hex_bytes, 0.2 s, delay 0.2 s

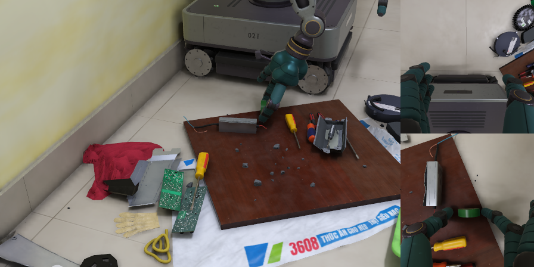R 205 903 1638, -40 91 8, 15 -2 99, 81, tips 0 -57 232, 37 165 206, 0 53 235, -37 164 206. L 684 625 1959, 0 100 0, -39 0 -92, 202, tips 0 120 232, 37 -117 234, 0 -117 234, -37 -117 234. Camera 963, -1 52 85, 100 3 0

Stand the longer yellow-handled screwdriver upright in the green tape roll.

7F582F7E48277FB7FBA5D8008397FF8008008008007CF8008008008007FF802800800800801000800800800800800800800800800800800800
